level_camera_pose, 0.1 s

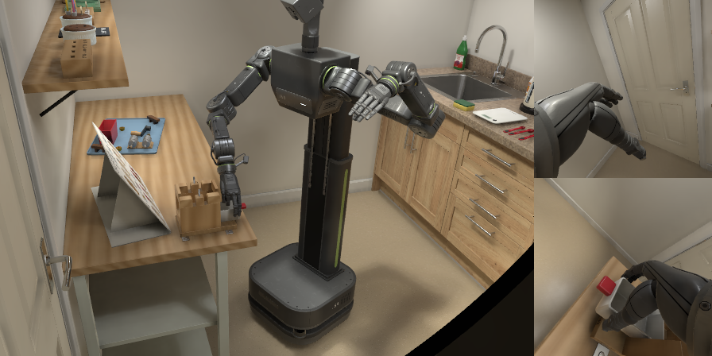R -93 870 1424, -2 100 0, 30 1 -95, 73, tips 13 -4 104, 20 82 105, 6 82 105, -8 34 55, -18 33 50. L 253 473 1267, -59 79 -19, 28 42 86, 81, tips 13 10 103, 18 -89 104, 3 -90 105, -11 -90 102, -24 -88 86. Base. Camera 924, 1 47 88, 100 -2 0
R477717606498600500530501405073t500500500i500500500m500500500r500500500l500500500 L563618567441579481528542586081t500500500i500500500m500500500r500500500l500500500 B500500500

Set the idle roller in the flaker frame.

R478717606497600500530501405074r500500499
